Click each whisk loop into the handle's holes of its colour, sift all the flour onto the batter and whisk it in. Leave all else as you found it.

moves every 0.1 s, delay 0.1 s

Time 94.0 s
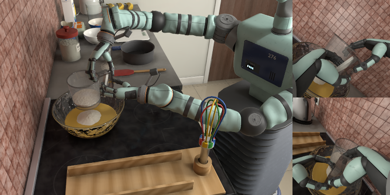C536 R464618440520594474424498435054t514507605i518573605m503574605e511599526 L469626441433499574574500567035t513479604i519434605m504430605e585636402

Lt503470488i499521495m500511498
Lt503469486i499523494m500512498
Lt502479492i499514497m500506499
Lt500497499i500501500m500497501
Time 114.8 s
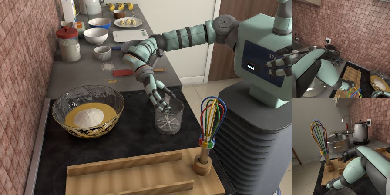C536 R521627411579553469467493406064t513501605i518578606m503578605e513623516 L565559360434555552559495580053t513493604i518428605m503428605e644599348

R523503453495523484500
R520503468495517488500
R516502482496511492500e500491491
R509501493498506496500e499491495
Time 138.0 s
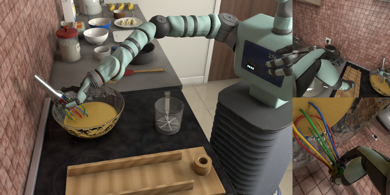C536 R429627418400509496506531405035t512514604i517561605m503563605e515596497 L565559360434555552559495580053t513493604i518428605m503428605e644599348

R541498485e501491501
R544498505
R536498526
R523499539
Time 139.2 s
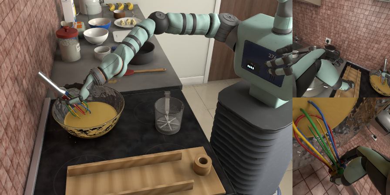C536 R429627423400509496506531405035t512514604i517561605m503563605e514595503 L565559361434555552559496580053t513493604i518428605m503428605e644599348

R522496468e512500469
R525496481
R516498494
R506498500
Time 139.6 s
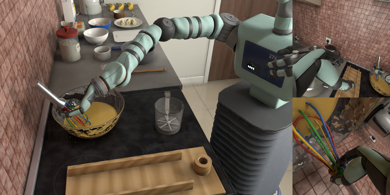C536 R436626408400508496506531405035t512514604i517561605m503563605e518594490 L565559360434554552559495580053t513493604i518428605m503428605e644599348

Rt502525494
R501499502
hold
R504498502
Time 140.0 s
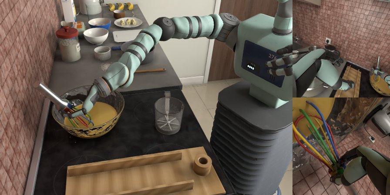C536 R437626408400508496506531405035t512514604i517560605m503563605e518594491 L565559360434554552559495580053t513493604i518428605m503428605e644599348

R514499503
R524499507
R530499520
R528498533
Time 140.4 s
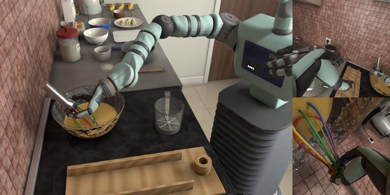C536 R442626408400508496506531405035t512514605i517560605m503563605e516592495 L565559360434554552559495580053t513493604i518428605m503428605e644599348

R513498542
R494498544e495495535
R474499535e498499521
R461499520e499505501
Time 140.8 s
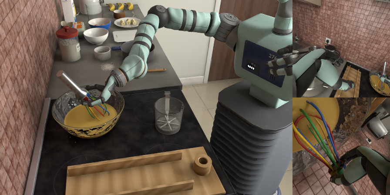C536 R448626424400508496506531405035t512514605i517560605m503563605e513589513 L565559361434554552559496580053t513493604i518428605m503428605e644599348

R459500499e501510477
R464500480e505513455
R481498465t502526493i500484495
R500496457
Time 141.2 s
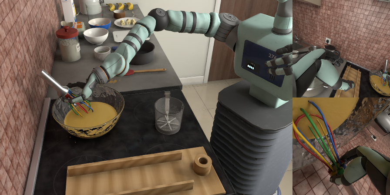C536 R431627425400509496506531405035t512514605i517560605m503563605e514592505 L565559361434555552559496580053t513493604i518428605m503428605e644599348

R521496462
R536496473
R543498494
R542498514
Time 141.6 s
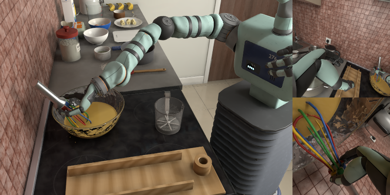C536 R437626409400508496506531405035t512514604i518560605m504563605e518593492 L565559360434554552559495580053t513493604i518428605m503428605e644599348

R530497532e492485538
R514498542
R493499542
R474500536
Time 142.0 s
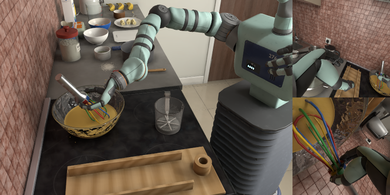C536 R450626420400508496506531405035t512514604i518560605m504563605e514587508 L565559361434554552559496580053t513493604i518428605m503428605e644599348

R462499519
R458500500
R465500480
R479498465
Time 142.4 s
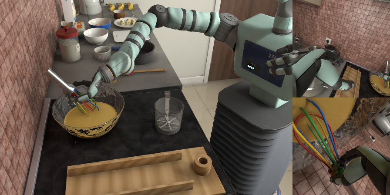C536 R435626428400508496506531405035t512514604i518560605m504563605e513590510 L565559361434555552559496580053t513493604i518428605m503428605e644599348

R501496458
R520494461
R532491479e506490490
R537487500e499478514
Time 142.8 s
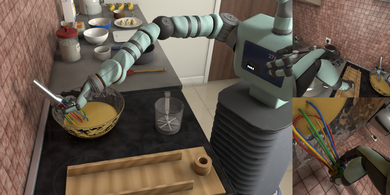C536 R432626411400508496506531405035t512514604i518560605m504563605e518593491 L565560360434554552559495580053t513493604i518428605m503428605e644599348

R528478517t503526494e497473524
R514471525
R500467523
R492467516
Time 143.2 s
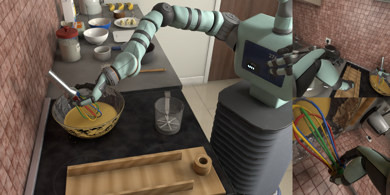C536 R444618415400508496506531405035t513514605i518560605m504563605e517582501 L565559361434554552559496580053t513493604i518428605m503428605e644599348

R490472507
R492480501
R496488500
hold
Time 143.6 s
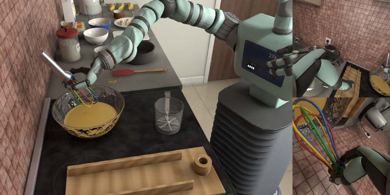C536 R440607419400508496506531405035t513513605i518560605m504563605e519575503 L565559360434554552559495580053t513493604i518428605m503428605e644599348

hold
hold
hold
hold
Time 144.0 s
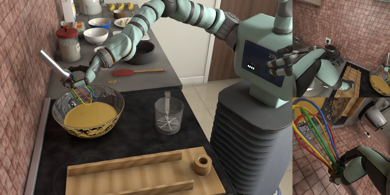C536 R439606419400508496506531405035t513513605i518560605m504563605e519575503 L565559361434554552559496580053t513493604i518428605m503428605e644599348

R501498502
R501498503
hold
hold
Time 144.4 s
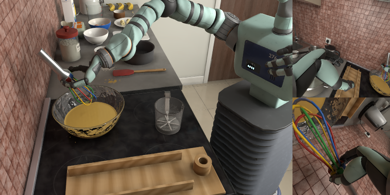C536 R439606419400508496506531405035t513513605i518560605m504563605e519575503 L565559360434554552559495580053t513493604i518428605m503428605e644599348

hold
R501499501
hold
R503496501497499499500t501527493
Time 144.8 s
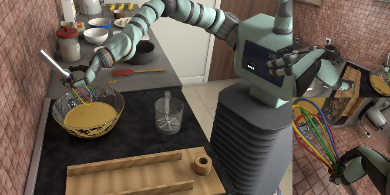C536 R439606419400508496506531405035t513513605i518560605m504563605e519575503 L565559360434554552559496580053t513493604i518428605m503428605e644599348

R506491500491497495500
R512487498483494490500
R523486494477492484500
R533486490473490479500
